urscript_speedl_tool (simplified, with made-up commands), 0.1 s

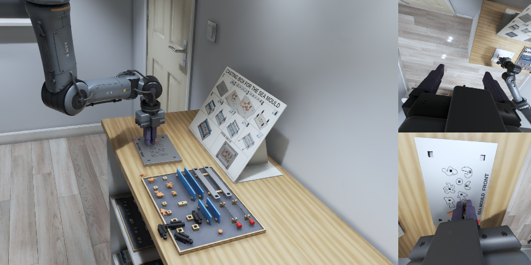R -133 632 1185, 0 100 0, -83 0 -56, 10. L -208 110 1576, 0 100 0, 40 0 -91, 94. Base. Camera 665, 3 44 90, 100 -8 0

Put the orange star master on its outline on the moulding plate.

right: speedl(in_tool([-0.001, -0.009, 0.020, 0.00, 0.00, 0.00]), a=5)
right: rq_move(233)
left: speedl(in_tool([0.000, 0.000, 0.000, 0.00, 0.00, 0.00]), a=5)
left: rq_move(0)
set_base([0.000, 0.000, 0.00])
